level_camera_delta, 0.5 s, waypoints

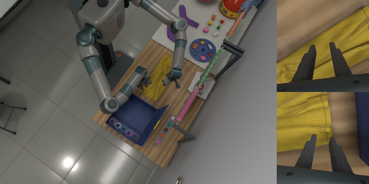R 65 1515 513, 13 98 -12, -77 3 -64, 30. L 245 1494 541, -11 99 7, -84 -5 -53, 33. Base. Camera 1586, 1 95 30, 100 -1 0

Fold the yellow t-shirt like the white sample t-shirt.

R484504502494467498500 L425525393506451498500 B500500500
